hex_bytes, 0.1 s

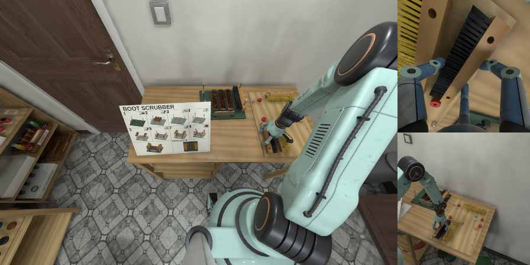R 408 712 348, 0 100 0, -100 0 3, 66, tips 0 -47 146, 33 21 146, -30 20 146. Base. Head 0 62. Camera 741, 0 88 47, 100 0 0

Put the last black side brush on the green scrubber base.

800800800800800800A4F8008008008077F28017EC7FB800800800800800800
